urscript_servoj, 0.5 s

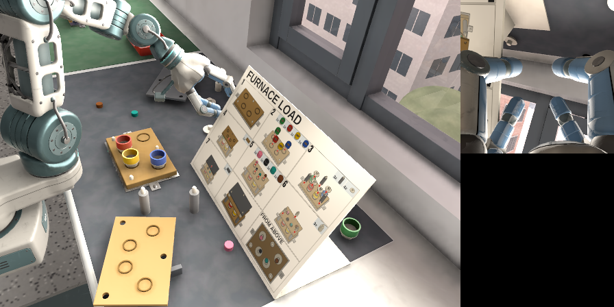R joints -9 -26 3 125 47 20 -30, 649 37 150, 64 -39 -66, 70 65 29, 56, tips 0 -37 157, 37 0 157, 0 37 158, -37 0 158. Torso joints 585. Base. Camera 245 -673 667, 40 65 -64, 88 -48 6
servoj([-0.1541, -0.4532, 0.0441, 2.1857, 0.8188, 0.3461, -0.5315])
rq_move(166)
set_thumb([0.000, -0.037, 0.157])
set_index([0.037, 0.000, 0.157])
set_middle([0.000, 0.037, 0.158])
set_ring([-0.037, 0.000, 0.158])
set_torso([0.585])
set_base([0.000, 0.000, 0.0000])

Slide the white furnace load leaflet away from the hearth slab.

servoj([-0.0172, -0.4347, -0.0313, 2.2671, 0.7174, 0.2763, -0.5991])
set_index([0.038, 0.000, 0.157])
set_ring([-0.037, 0.000, 0.157])
set_base([0.000, 0.000, 0.0006])
